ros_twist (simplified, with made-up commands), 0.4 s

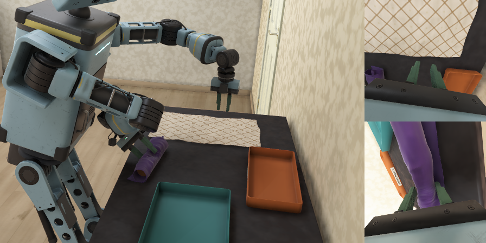R 288 45 36, 77 -13 -63, -62 10 -78, 49. L 553 282 163, 1 0 -100, 99 -16 1, 28. Base. Camera 536 -1443 827, -8 92 -39, 99 11 5

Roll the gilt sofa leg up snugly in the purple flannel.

right_twist: {linear: {x: -0.023, y: 0.003, z: 0.038}, angular: {x: 0.03, y: 0.18, z: -0.01}}
right_gripper: {position: 0.070}
left_twist: {linear: {x: 0.000, y: 0.000, z: 0.000}, angular: {x: 0.00, y: 0.00, z: 0.00}}
left_gripper: {position: 0.028}
cmd_vel: {linear: {x: 0.000, y: 0.000}, angular: {z: 0.000}}
